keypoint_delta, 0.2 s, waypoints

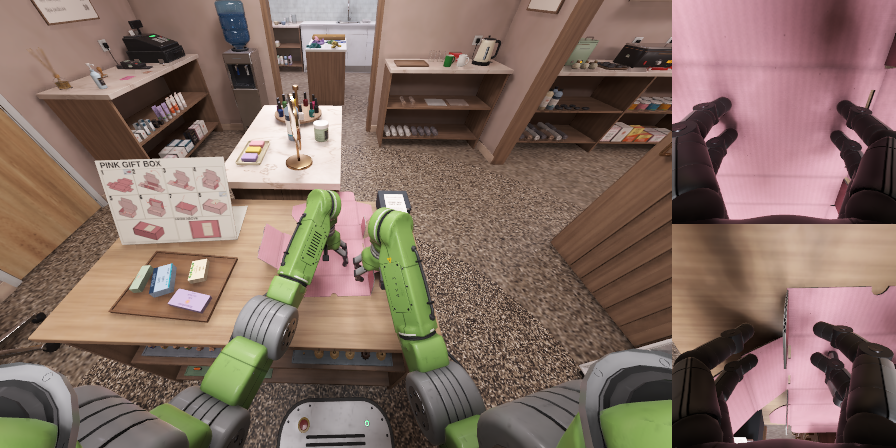R 113 594 359, 0 98 18, -100 0 -3, 59, tips 19 -37 147, 18 37 147, -18 37 147, -18 -38 147. L -32 645 442, 0 100 1, -100 0 -2, 106, tips 18 61 147, 18 -61 147, -18 -60 147, -18 61 147. Base. Camera 662, 0 73 69, 100 0 0

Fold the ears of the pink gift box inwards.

R500501501476499499524499501t500516500i500489500m500499500r500502500 L501512499507497499478504498t500500499i500509502m500502501r500499500 B500500500
